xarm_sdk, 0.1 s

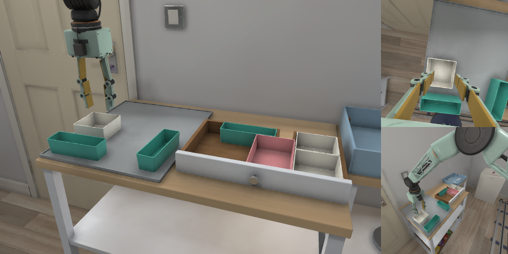R 964 193 130, 1 -1 -100, 3 -100 1, 71. Base. Camera 147 -441 493, 85 31 -43, 34 -94 -1
arm.set_servo_cartesian([963.8, 192.8, 130.3, 179.4, -0.8, 1.6])
arm.set_gripper_position(345)
base.move(0.0, 0.0, 0.0)

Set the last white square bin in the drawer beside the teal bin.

arm.set_servo_cartesian([960.4, 207.4, 115.5, 180.1, -0.2, 1.8])
